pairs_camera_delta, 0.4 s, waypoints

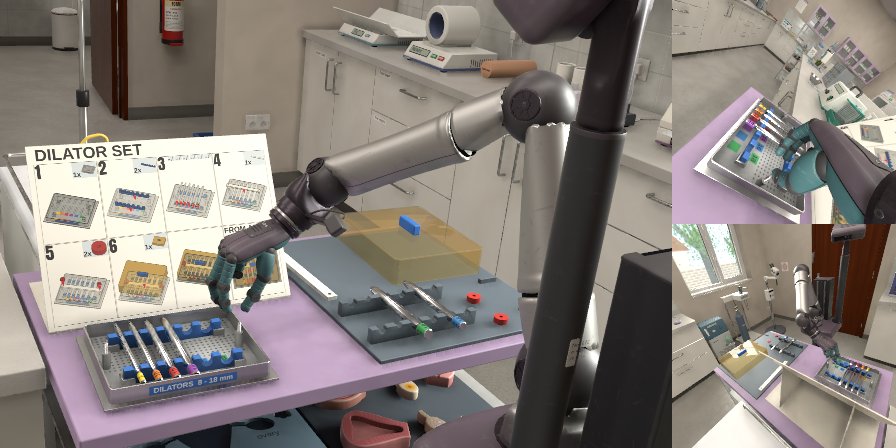R -154 122 1282, -25 93 27, -86 -8 -50, 18, tips 15 30 125, 23 63 126, 6 63 126, -10 42 62, -22 40 56. Base. Camera 679, 8 -93 -36

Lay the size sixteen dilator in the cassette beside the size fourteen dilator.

position x=+145 y=-14 z=+69 rotation rx=+1.7 ry=+0.2 rz=-2.9 grip=-1 thumb thumb_x=+0 thumb_y=+0 thumb_z=+0 index index_x=+0 index_y=+0 index_z=+0 middle middle_x=+0 middle_y=+0 middle_z=+0 ring ring_x=+0 ring_y=-1 ring_z=+3 little little_x=+0 little_y=+0 little_z=+3 | base forward=+0 left=+0 turn_left=+0.0
